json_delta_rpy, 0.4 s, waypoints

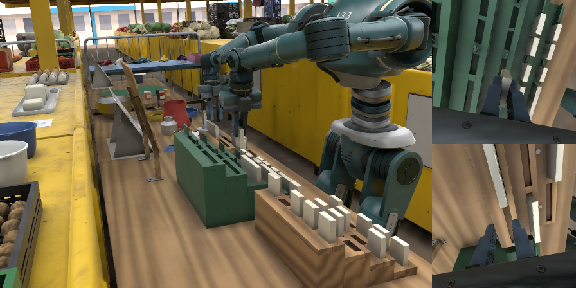R 372 -366 166, 0 17 -98, -100 0 0, 25. L 420 11 204, 0 -17 -99, -100 0 0, 11. Base. Camera 822 1102 516, -28 -92 -29, -95 30 -5

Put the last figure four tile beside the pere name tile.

{"right": {"position": {"x": -4.4, "y": -53.6, "z": -15.9}, "rotation": {"roll": 0.3, "pitch": 0.0, "yaw": -0.1}}, "left": {"position": {"x": 1.1, "y": -10.7, "z": -49.5}, "rotation": {"roll": 0.4, "pitch": 0.4, "yaw": -0.3}, "grip": 0.00}, "base": {"forward": -0.7, "left": -0.3, "turn_left": 0.0}}
